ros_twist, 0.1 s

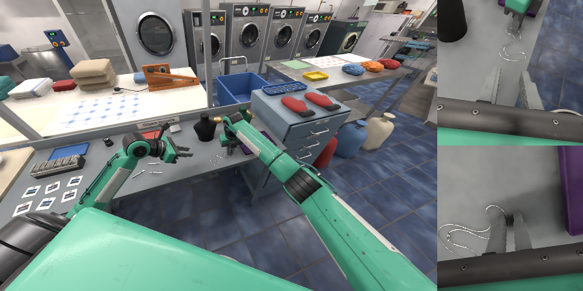R 656 119 862, 0 0 -100, 48 -87 0, 11. L 495 273 988, 60 -50 -62, -65 -76 -1, 28. Camera 131 25 1457, 67 20 -72, 29 -96 0

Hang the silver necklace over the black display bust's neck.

right_twist: {linear: {x: 0.001, y: -0.003, z: 0.000}, angular: {x: 0.02, y: -0.02, z: 0.00}}
right_gripper: {position: 0.010}
left_twist: {linear: {x: 0.000, y: 0.000, z: 0.000}, angular: {x: 0.00, y: 0.00, z: 0.00}}
left_gripper: {position: 0.028}
